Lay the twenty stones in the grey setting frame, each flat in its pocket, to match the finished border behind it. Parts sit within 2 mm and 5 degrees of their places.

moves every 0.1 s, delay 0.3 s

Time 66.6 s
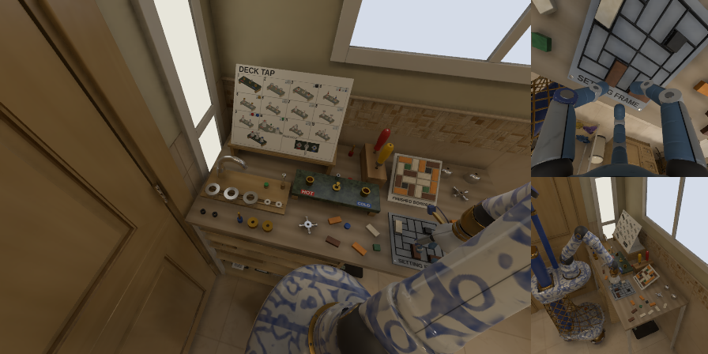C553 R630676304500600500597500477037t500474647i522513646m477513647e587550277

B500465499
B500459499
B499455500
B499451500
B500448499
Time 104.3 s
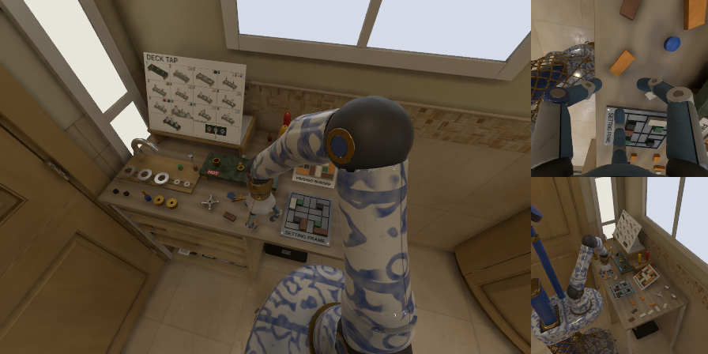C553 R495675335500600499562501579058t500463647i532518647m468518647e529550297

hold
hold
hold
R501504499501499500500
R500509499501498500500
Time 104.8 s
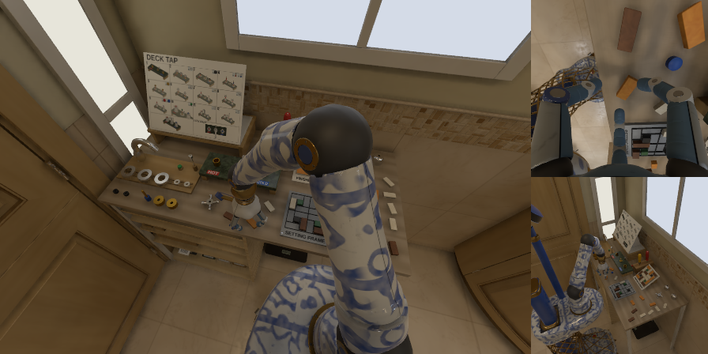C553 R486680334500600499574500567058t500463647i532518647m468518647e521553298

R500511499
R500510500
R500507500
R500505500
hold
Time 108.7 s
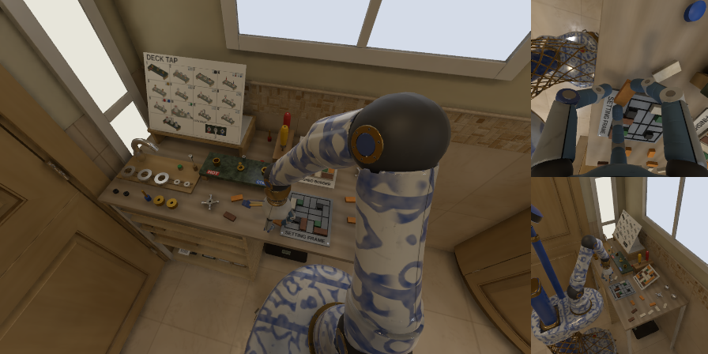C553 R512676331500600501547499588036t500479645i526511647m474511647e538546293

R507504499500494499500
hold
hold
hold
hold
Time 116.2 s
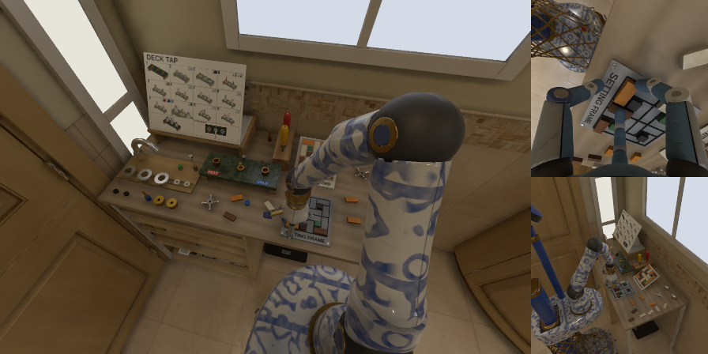C553 R525682331502600497525502597053t500467647i530517646m470519646e545549298

R471494506500486501500m503496499
R463496508500479501500
R460498509500474501500
R458499509500471501500e491512515
R458500508500471502500
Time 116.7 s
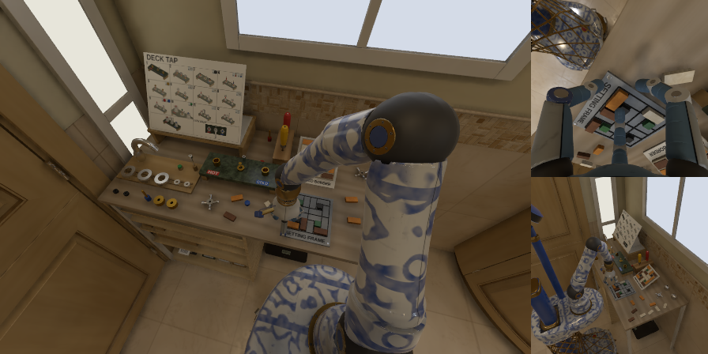C553 R516679333502600498510502599053t500467647i530517646m470518647e543549298

R459500508501471502500
R459500508501471502500
R459500508501471501500
R460500509501471501500
R460500508500471501500
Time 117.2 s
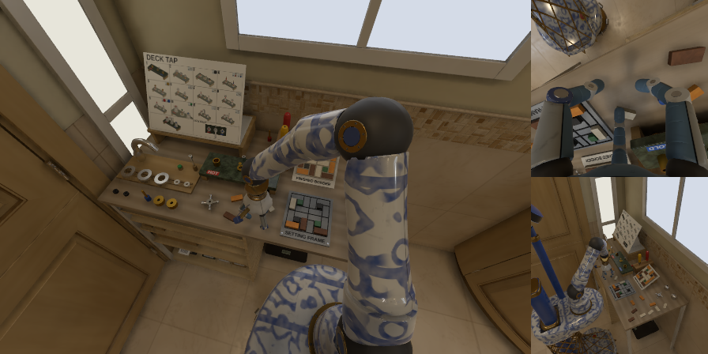C553 R493679338501600499458502591052t500466647i530517646m470517647e537555305

R465500507500473501500
R475502505501478501500
R484502503501485501500
R493501501501493501500
R498501500500498501500
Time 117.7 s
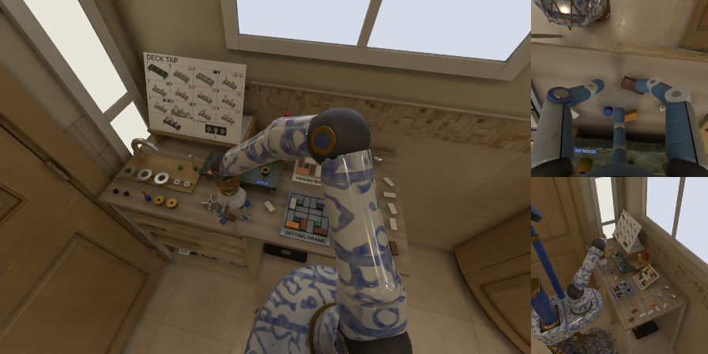C553 R473679342501600499419501558052t500466647i530517646m470517647e529564312

hold
hold
R501504500501499500500t500504500i497498500m503498500
R501509500t500505500i496498500m504497500
R500511500500499500500t500505500i496498500m504498500
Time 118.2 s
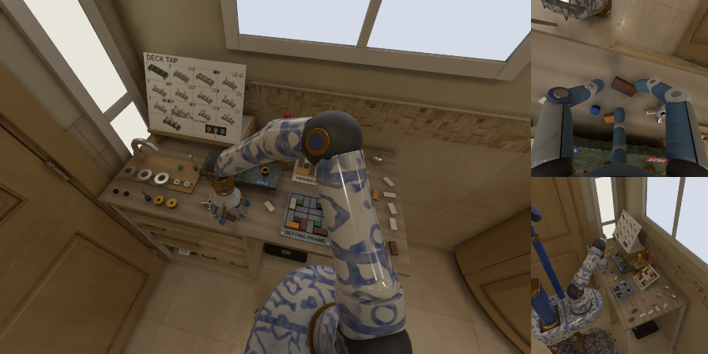C553 R470680342500600500413500550052t500466647i530517646m470517647e527567314

R500510500t500504500i496498500m504498500
R500508500i499499500m502499500
R500505500t500505498i494497498m506496498
R500502500t500501500i500499500m501500500
Rt500504499i496497499m504498499
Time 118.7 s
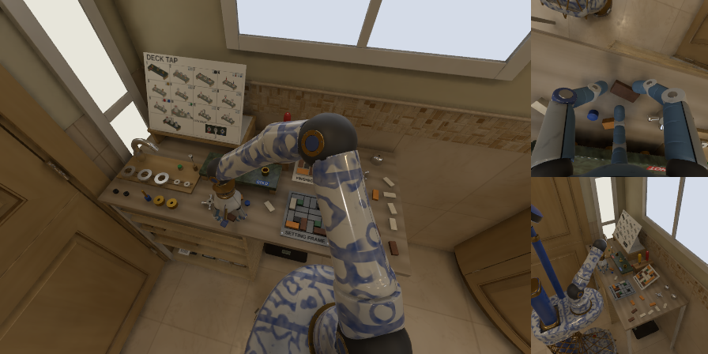C553 R470684342500600500413500549041t500473647i525515646m475514647e526569315

Rt500498501i501500501m499501501
hold
Rt500501501i500500501m501499501
Rt500505500i497498500m504498500
R500499500500500499500i496498500
R500500499t500506500i496498500m505497500
Rt500505500i496498500m504497500
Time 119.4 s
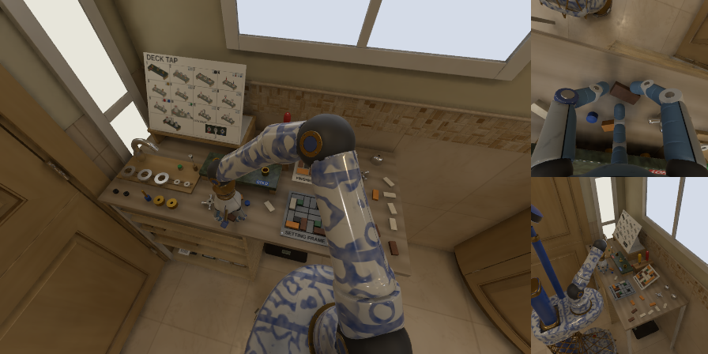C553 R470685342500600500413500549035t500475647i523513646m478513647e526569315

Rt500505500i496498500m504497500
R500500500t500505500i496498500m504497500
Rt500505500i496498500m505498500
Rt500501499i499499499m502499499
Rt500504497i495497497m506497496
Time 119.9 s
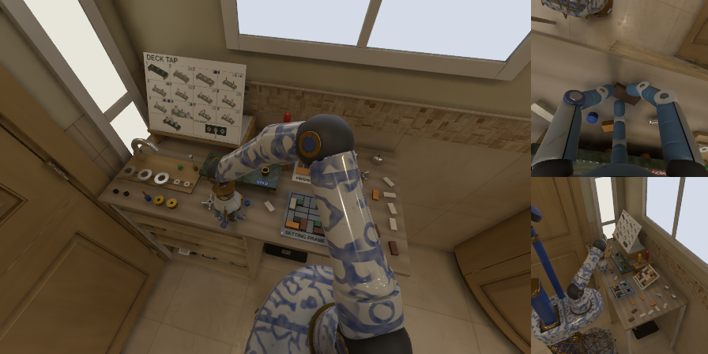C553 R470685342501600500413500549020t500483647i517510646m484509647e525569315

Rt500505497i493496497m507496496
Rt500505498
R500500500
R500496500i494498497
R501491500
R504481500500506500500e510489495
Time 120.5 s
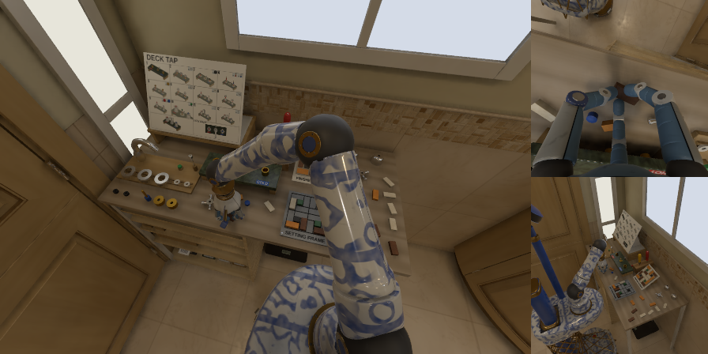C553 R470685342501600500413500549013t500489645i515508646m486506646e525569315

R510473499500513500500
R525474499500520500500
R540479499500526500500
R549488499500529500500
R551495499500529500500
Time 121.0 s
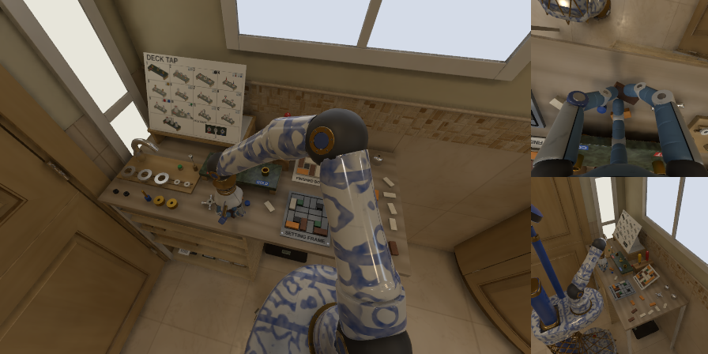C553 R473676342501600500419500559013t500489645i515507646m486506646e528565313

R552499499500529499500
R552499499500529499500
R551501499500530500500
R549502499500529500500
R543506499500529499500
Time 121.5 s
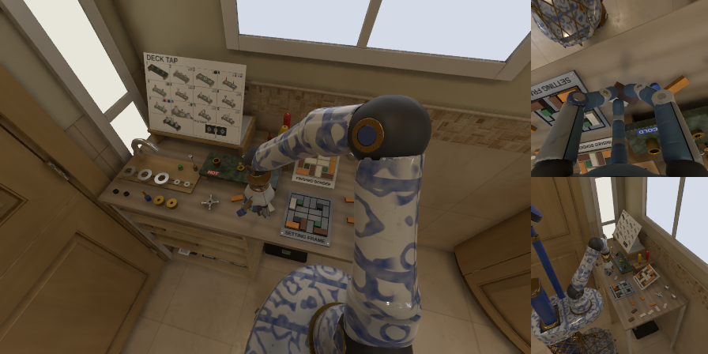C553 R499672341500600501460499592013t500489645i515507646m486506646e540553303

R536511499500528499500
R523513500500523500500
R511512500500516500500
R504507500500509499500
hold
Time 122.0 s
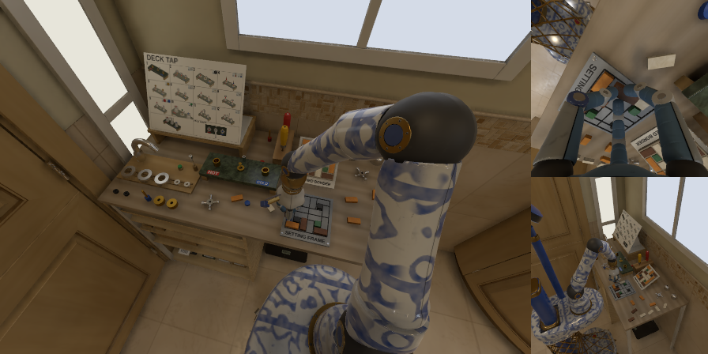C553 R522676341500600501513499599013t500489645i515507646m486506646e547548297

R500500500
hold
hold
R500504500499500500500
R500508500498501501500
R500509500
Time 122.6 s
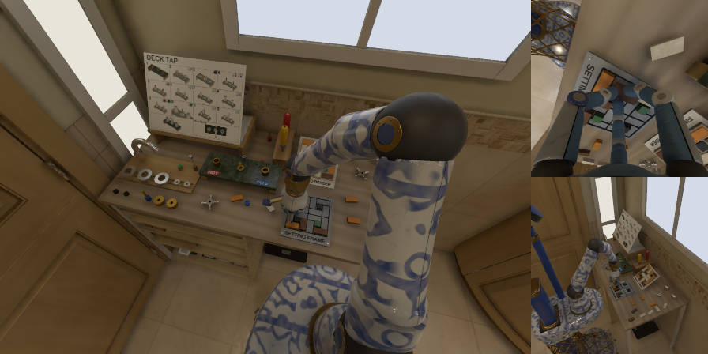C553 R524678341501600501524499597013t500489645i515507646m486506646e546549299

R500507499e503505506
R500506499
R500506500
hold
hold
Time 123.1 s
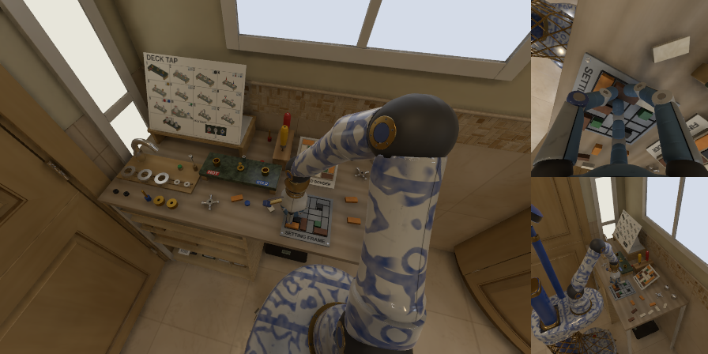C553 R524682341500600499525501597013t500489645i515507646m486506646e547552302

hold
Rt500498500i497501499m502501499
Rt500491501i503504500m495505501
Rt500486502i507506501m491508502
Rt500486502i508507501m490508502
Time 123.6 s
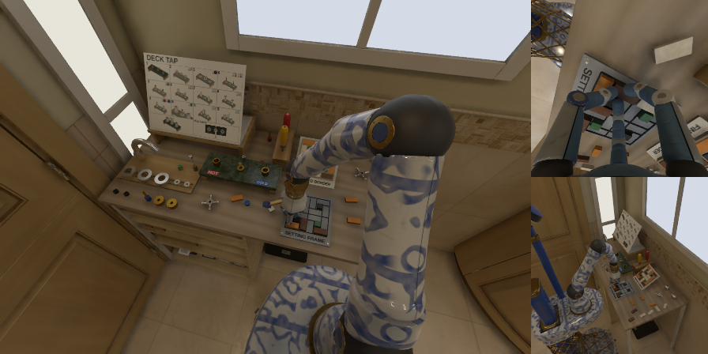C553 R524683341501600499524501597013t500488645i515506646m487505645e547553303

Rt500486503i506504501m489509503
R501501499t500486503m490508503
Rt500489502m491507503
Rt500491502m492506503
R500501499
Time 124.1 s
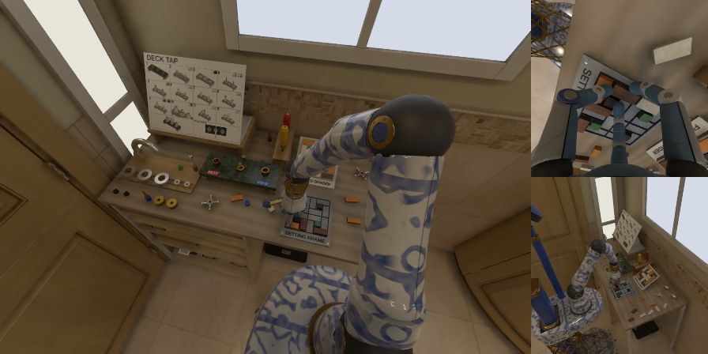C553 R524683341500600499524501597030t500478645i522513647m481510645e547553303

R500500499
R499496500t500497501m501499500
R497493501500499500500t500498501m504497499
R492492505502494501500t500503500m505496499
R487494508503488502500t500505499
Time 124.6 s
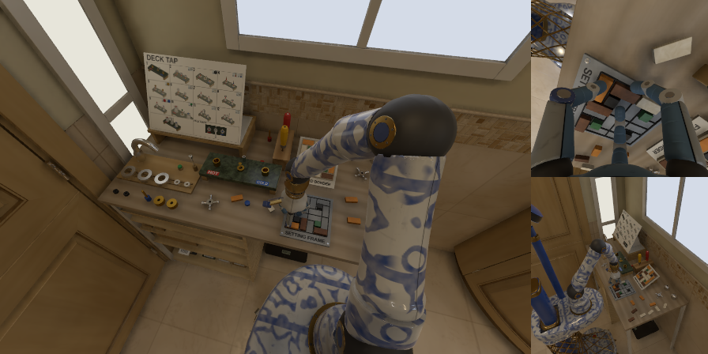C553 R524682341500600499525501597044t500470647i523513647m472517648e547552302

R485496510504481503500t500505499
R484498510505476503500
R484499510506473503500
R483499510505472502500
R484500510504472500500
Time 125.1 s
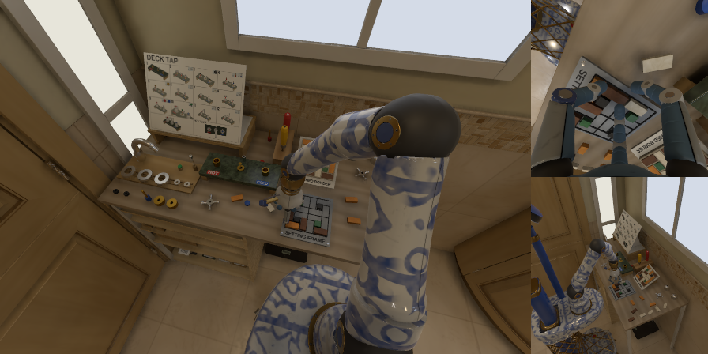C553 R519679344498600502508498600039t500472647i523513647m477513647e548552302

R484501510502473499500
R485502509501478499500
R488503508501484499500
R493502504501492500500
hold
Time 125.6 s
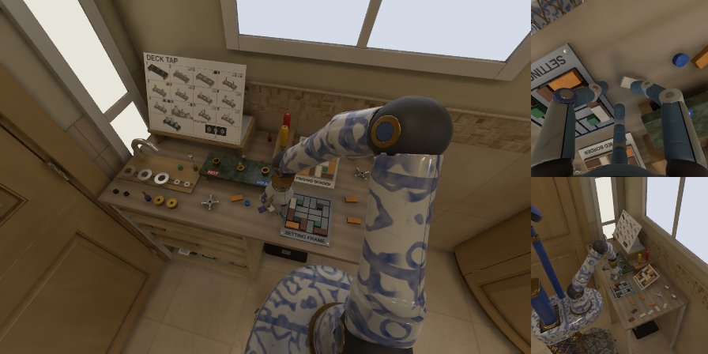C553 R510679349494600507459491591038t500473647i523513647m477513647e549555305

R500499500
hold
R500501500t500503500i497499500m503498500
R500507500501499499500t500505500i495497500m505497500
R500512500t500505500m505497500
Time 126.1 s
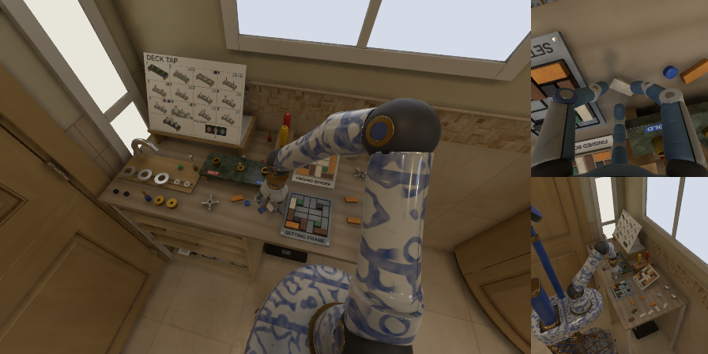C553 R507680351493600507446490583038t500473647i523513647m477513647e548557308

R500513500500499500500t500505500i495497500m506497500
R500510499t500505500i495497500m506497500
Rt500505500i495497500m506497499
R500501500t500505500i495497500m506497499
Rt500502499i497498498m503498498
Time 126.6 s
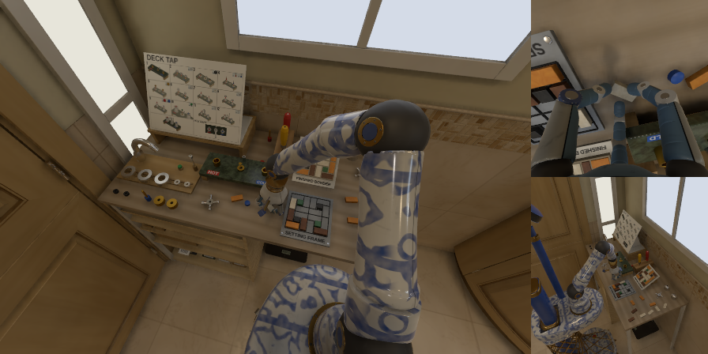C553 R507685351493600508445490583025t500479647i518510647m483510647e547559310

Rt500505497i494496496m506496496
Ri493496496m507496496
Rt500506497
Ri492496497m508496497
R500500500
R500497500
R500494500
R500491500
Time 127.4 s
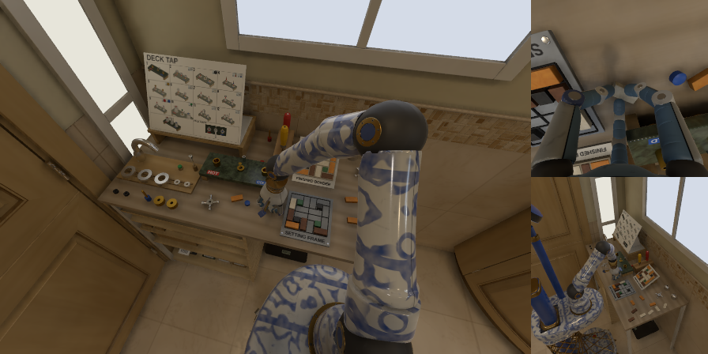C553 R507685351493599508445490583016t500484645i515508647m487507646e546560310

R500490500t500502500
R500494499
hold
R500499500
hold
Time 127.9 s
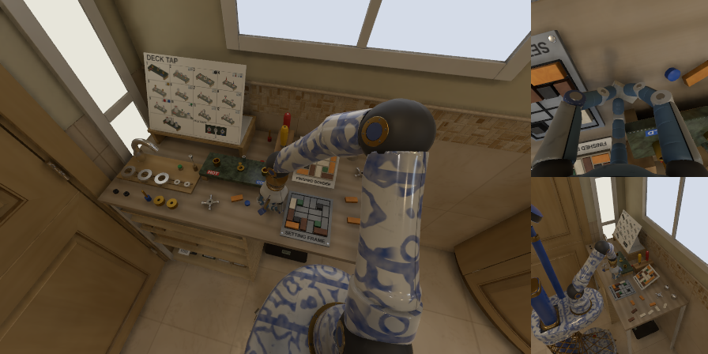C553 R507682351493599508445490583014t500486645i515507647m487505646e547558309

hold
R501496500e505499499
R504491501
R514488502500505500500t500500499i494499497m506499497
R524488503499512501500t500499500i495499498m505499498
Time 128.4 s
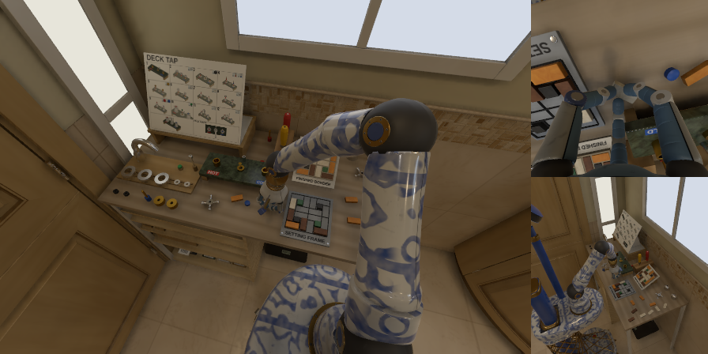C553 R507681351493599508445490583014t500486645i515506647m487505646e547558308

R533491505498520502500
R539495506498525502500
R540498506498527500500t500501500i494499497m506499497
R539499506497528499500
R538500507496528498500
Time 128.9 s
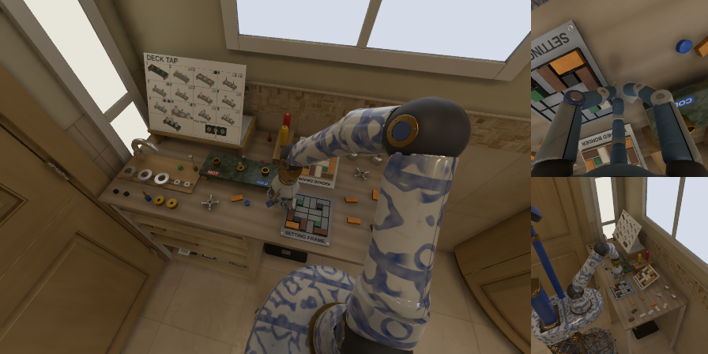C553 R518676353493599508464490593014t500486645i515506647m487505646e554554304

R536502506495526497500
R526505504496522496500m507499497
R514507503497516496500i493498497
R505505501498509498500t500501499m507498497
R502502500
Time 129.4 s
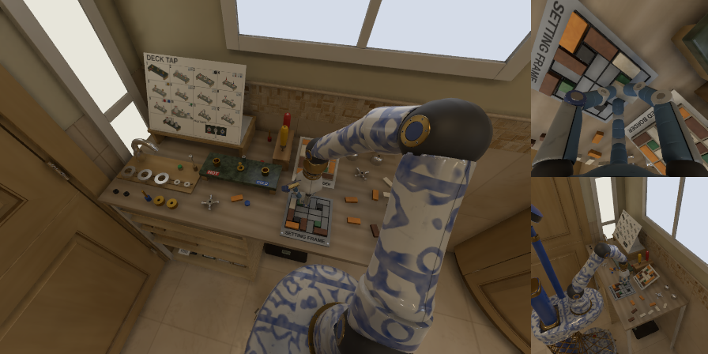C553 R538676356498600503512497599014t500486645i515506646m487505646e558554302

Ri492498497
hold
hold
hold
R500504500500501500500
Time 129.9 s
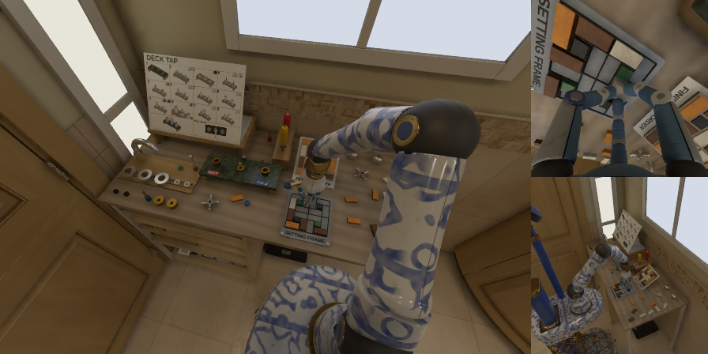C553 R541678356501600501524499597014t500486645i515506646m487505646e557555304

R501508501
R501509501500501500500
R501507500
R501505500
R500504500
R500502500
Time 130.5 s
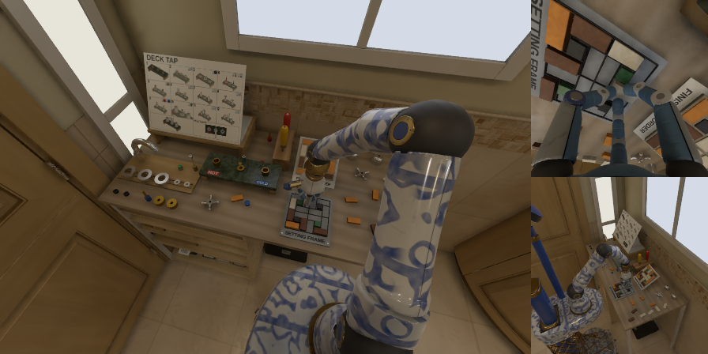C553 R541681356501600500525499597014t500486645i515506646m487505646e557557306

hold
hold
Rt500501500i494499498m507499497
Rt500495501i500503499m500503499
Rt500490501i506506500m493507500
Rt500488502i508507501m491508501
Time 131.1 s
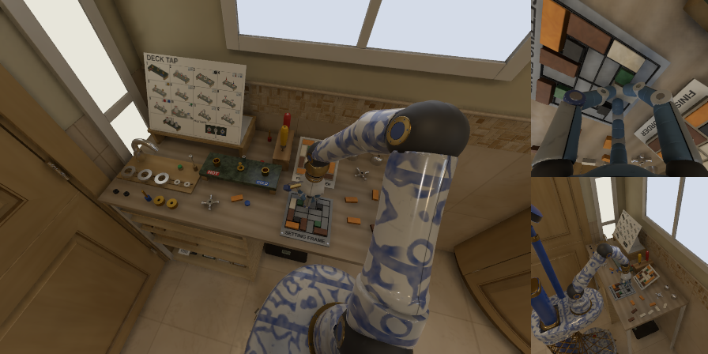C553 R541682357501600501525499597014t500486645i515506646m486505646e557557307

Ri509507502m491507501
Ri509506502
Ri508506502m498501500
Ri507505502
R500499500i501501501
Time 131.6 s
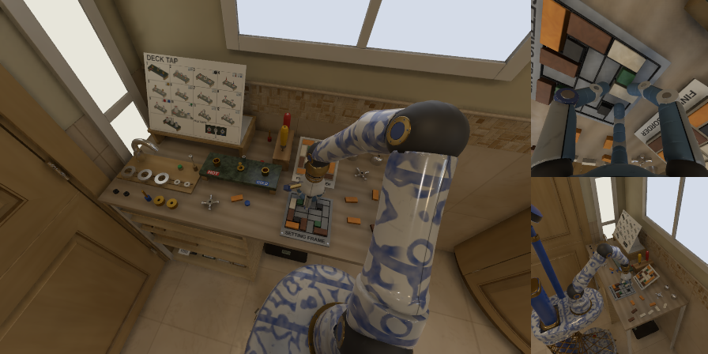C553 R541682356501600501525499597033t500474647i519511646m478513647e557557307

R500497500i498498500
R501496500i497497499
R503494499
R510493496
R521493493e514495490
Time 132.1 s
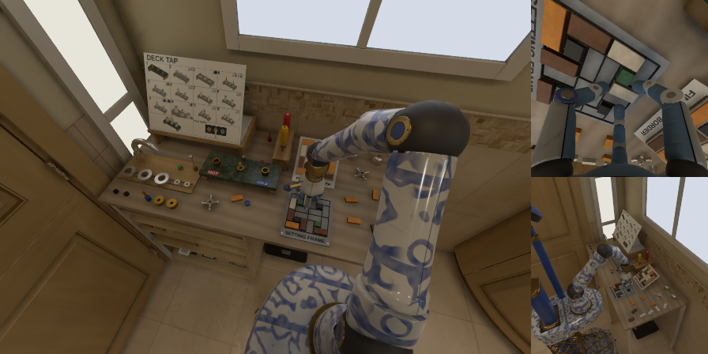C553 R541682356501600501525499597039t500474647i525515647m477513647e557557307

R534494490499499500500e521495487
R546496486e525495485
R552499483500499500500
R554499483500499500500
R553499483500498500500
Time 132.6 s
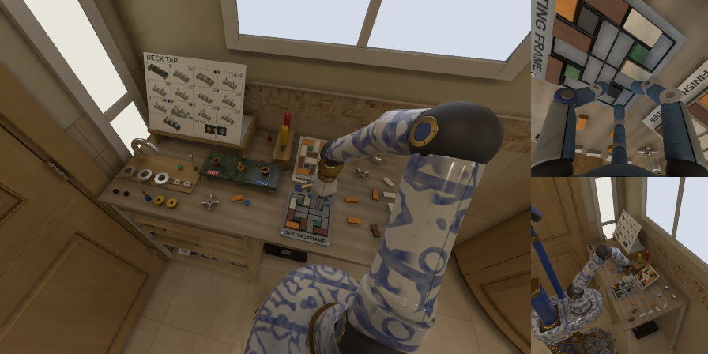C553 R552679353501600500524500597038t500474647i523513647m477513647e562554302

R553500483
R554500482499499500500
R553500483499499500500
R553500483500499500500
R554499483500499500500
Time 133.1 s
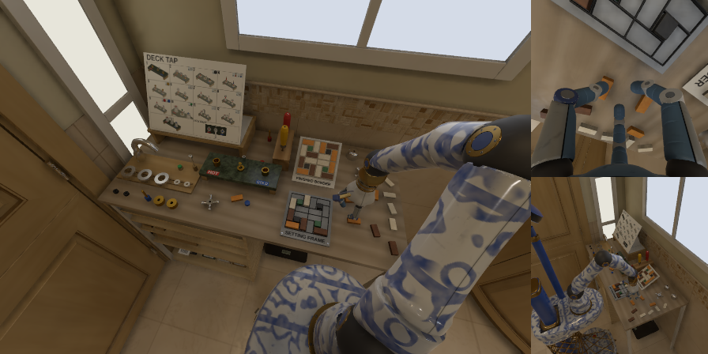C553 R581678343501600500522500598038t500474647i523513647m477513647e576553293

R550499484500498500500e524506483
R542500487e521507486
R531502490500499499500e515506490
R522502493
R513501496
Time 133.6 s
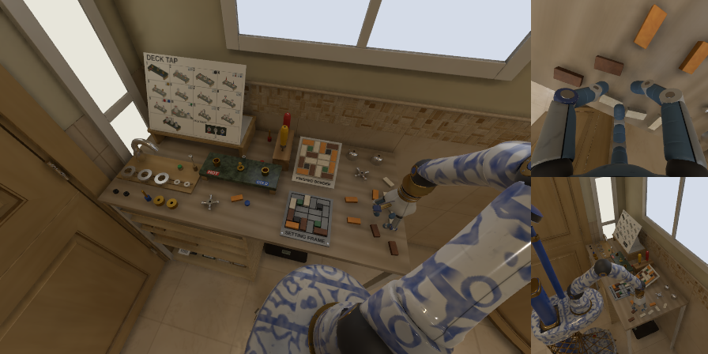C553 R608678334500600500519500598038t500474647i523513647m477513647e589555284

hold
R501500500
hold
hold
R500509500500499500500t500506500i496498500m505498500
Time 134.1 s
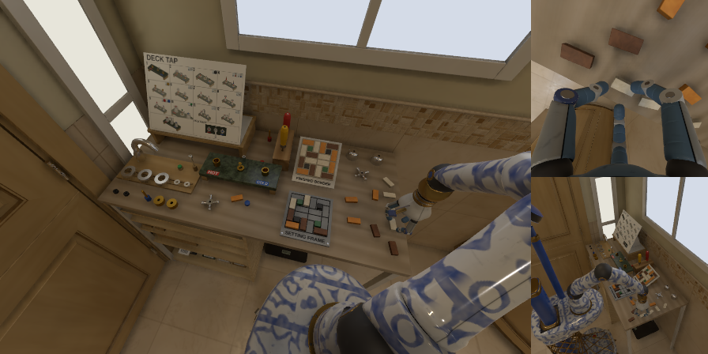C553 R616679331500600500519500598038t500474647i523513647m477513647e595557280

R500516500500498501500
R501516500t500506500i496498500m505497500
R501511500t500506500i496498500m505497500
Rt500506500i496498500m505497500
Rt500506500i496498500m505497500
Rt500499500i496497500m505497500
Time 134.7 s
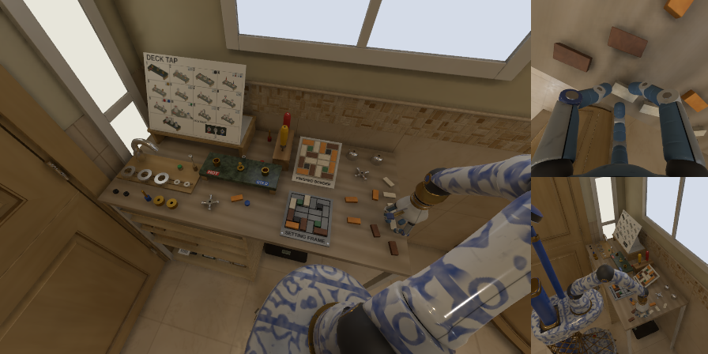C553 R617684331500600499517501599028t500479647i520512647m481511647e597560282

Rt500502499i499499499m502499499
Rt500505498i495497498m505497497
Rt500508497i493497496m507496496
hold
Ri494497497m507497497
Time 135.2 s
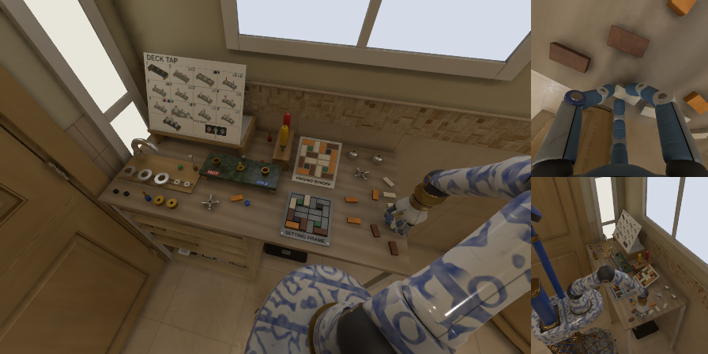C553 R617685332500600500517500599019t500484647i517509647m485508647e597561283

R500497500
R498492500
R491484499
R482478499m506498497
R466481499500501500500t500501500i495499498m505499498
